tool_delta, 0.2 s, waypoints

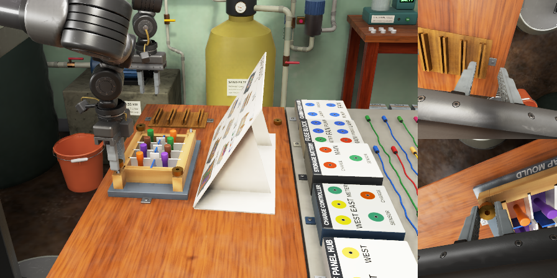R -231 536 934, 0 100 0, 22 0 98, 25. L -199 503 1343, 0 100 0, -99 0 16, 38. Base. Camera 624, -1 45 89, 100 2 0

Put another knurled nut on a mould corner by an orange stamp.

R501500505500500500490 L500500500 B500500500
